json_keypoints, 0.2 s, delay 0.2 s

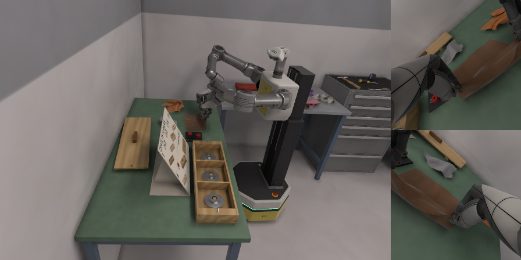R 544 -109 81, 0 0 -100, 99 10 0, 0, tips 17 42 135, 18 56 136, 7 49 68, -11 47 60. L 544 91 81, 0 0 -100, -99 10 0, 0, tips 18 -44 133, 18 -57 134, 7 -48 68, -11 -47 60. Base. Camera 814 1566 866, -12 -85 -51, -99 10 7
{"right": {"points": [544.4, -109.8, 201.2, 534.1, -110.4, 81.2, 554.0, -108.4, 81.1], "thumb": [17.0, 41.8, 135.3], "index": [18.4, 56.0, 135.9], "middle": [6.9, 48.6, 67.7], "ring": [-10.7, 46.9, 60.1]}, "left": {"points": [544.1, 90.9, 200.7, 533.7, 91.9, 80.7, 553.6, 89.8, 80.6], "thumb": [17.7, -44.5, 132.6], "index": [18.0, -57.5, 133.7], "middle": [6.8, -48.3, 67.7], "ring": [-10.8, -46.9, 60.4]}, "base": [0.0, 0.0, 0.000]}

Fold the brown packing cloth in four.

{"right": {"points": [544.5, -109.9, 201.2, 534.1, -110.4, 81.2, 554.1, -108.4, 81.2], "thumb": [21.0, 74.2, 120.4], "index": [23.6, 25.3, 120.1], "middle": [7.0, 47.8, 68.4], "ring": [-10.7, 47.0, 60.2]}, "left": {"thumb": [19.7, -67.4, 121.6], "index": [22.0, -36.2, 123.5], "ring": [-10.8, -47.0, 60.4]}}
